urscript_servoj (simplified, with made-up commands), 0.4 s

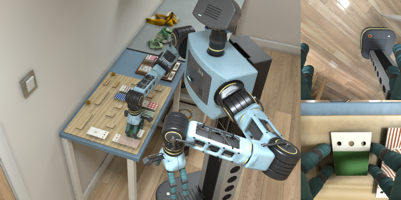R joints -1 34 -35 118 27 -95 -6, 323 -178 22, 0 0 -100, 66 75 0, 55, tips 18 -35 131, 19 36 131, -19 36 131, -19 -35 131. L joints 151 79 -131 113 107 -105 122, 384 371 396, 0 0 -100, 0 -100 0, 112, tips 19 66 131, 19 -66 131, -19 -66 131, -19 66 131. Torso joints 790. Base. Camera 676 936 1288, -27 -69 -67, -94 35 2
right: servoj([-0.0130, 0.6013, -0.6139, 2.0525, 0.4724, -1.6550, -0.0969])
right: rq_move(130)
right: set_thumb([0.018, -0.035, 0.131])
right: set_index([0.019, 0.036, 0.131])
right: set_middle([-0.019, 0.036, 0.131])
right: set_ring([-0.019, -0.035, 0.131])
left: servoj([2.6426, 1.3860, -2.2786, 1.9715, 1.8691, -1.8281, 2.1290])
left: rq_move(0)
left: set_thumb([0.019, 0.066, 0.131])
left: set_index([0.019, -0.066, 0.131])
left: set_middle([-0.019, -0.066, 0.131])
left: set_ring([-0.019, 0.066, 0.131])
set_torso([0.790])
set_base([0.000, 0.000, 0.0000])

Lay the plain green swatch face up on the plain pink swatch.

right: servoj([-0.0126, 0.6007, -0.6142, 2.0515, 0.4718, -1.6527, -0.0969])
right: rq_move(179)
right: set_thumb([0.018, -0.029, 0.131])
right: set_index([0.019, 0.033, 0.132])
right: set_middle([-0.019, 0.033, 0.132])
right: set_ring([-0.019, -0.033, 0.132])
left: servoj([2.6416, 1.3843, -2.2788, 1.9696, 1.8695, -1.8272, 2.1281])
set_base([0.000, 0.000, 0.0004])
